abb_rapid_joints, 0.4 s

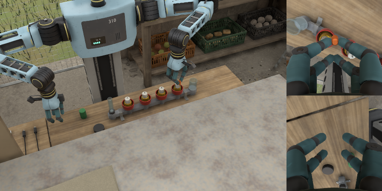R joints 93 91 -103 138 -97 84 63, 319 -307 890, 0 0 -100, -97 26 0, 28, tips 19 -22 131, 19 22 131, -19 22 131, -19 -22 131. L joints 113 71 -110 131 -84 86 -6, 366 243 948, 0 1 -100, 43 -90 -1, 8, tips 19 13 130, 19 -11 130, -19 -6 130, -19 5 130. Torso joints 664. Base. Camera 1196 -219 1783, -67 24 -70, 37 93 -3
T_ROB_R: MoveAbsJ [93.1,91.1,-102.5,138.3,-97.3,83.7,62.7], vmax, fine, tool0;
T_ROB_R: g_MoveTo 27.8;
T_ROB_R: Set_thumb [18.8,-21.7,131.2];
T_ROB_R: Set_index [18.6,22.3,131.4];
T_ROB_R: Set_middle [-18.6,21.9,131.0];
T_ROB_R: Set_ring [-18.6,-21.6,131.4];
T_ROB_L: MoveAbsJ [112.5,70.5,-110.5,130.7,-84.4,86.2,-5.7], vmax, fine, tool0;
T_ROB_L: g_MoveTo 7.8;
T_ROB_L: Set_thumb [18.9,13.1,129.8];
T_ROB_L: Set_index [18.6,-10.9,130.0];
T_ROB_L: Set_middle [-18.6,-6.4,130.1];
T_ROB_L: Set_ring [-18.6,4.8,129.8];
Set_torso [664.4];
Set_base [0.0,0.0,0.0];

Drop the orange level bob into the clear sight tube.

T_ROB_R: MoveAbsJ [93.2,91.3,-102.5,138.4,-97.2,83.8,62.6], vmax, fine, tool0;
T_ROB_R: g_MoveTo 28.2;
T_ROB_R: Set_thumb [18.8,-21.3,130.5];
T_ROB_R: Set_index [18.6,22.2,131.4];
T_ROB_R: Set_middle [-18.6,22.4,130.6];
T_ROB_R: Set_ring [-18.6,-21.5,131.5];
T_ROB_L: MoveAbsJ [111.4,43.0,-104.8,128.3,-77.7,80.5,17.9], vmax, fine, tool0;
T_ROB_L: g_MoveTo 0.0;
T_ROB_L: Set_thumb [18.9,6.4,126.5];
T_ROB_L: Set_index [18.6,1.5,124.6];
T_ROB_L: Set_middle [-18.6,6.4,124.1];
T_ROB_L: Set_ring [-18.6,-6.6,123.5];
